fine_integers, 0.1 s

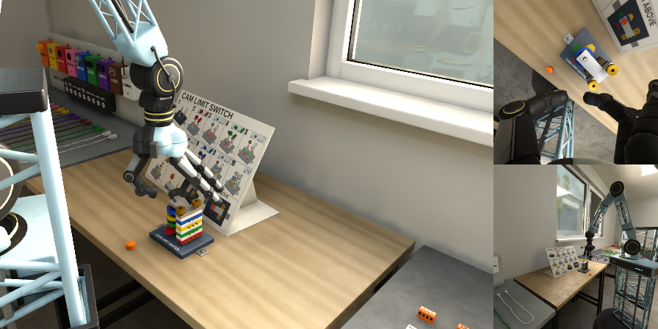R 239 -340 148, -2 1 -100, -42 -91 0, 24, tips 0 -25 158, 30 124 157, 0 23 160, -30 124 157. Camera -610 -166 636, 83 -37 -43, -39 -92 3
23904,-33954,14779,-30637,6733,390,2402,0,-2472,15750,3034,12437,15699,0,2260,16032,-3034,12411,15745

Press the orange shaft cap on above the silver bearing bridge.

25005,-30346,13759,-29011,11211,1151,2399,0,-2459,15756,3034,12421,15732,0,2294,16024,-3034,12389,15769
